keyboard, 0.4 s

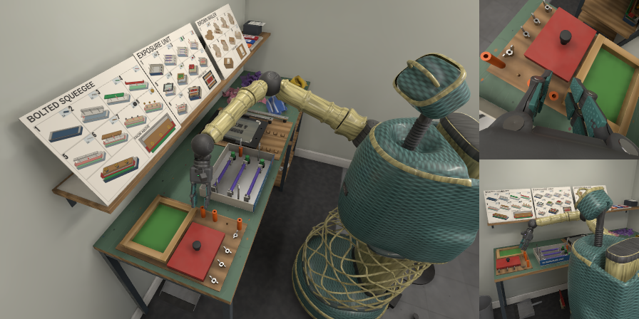R -140 819 641, -5 87 -50, -100 0 9, 36. Camera 937, 1 68 74, 100 -2 0

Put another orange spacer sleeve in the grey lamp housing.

> d1 f12 w3
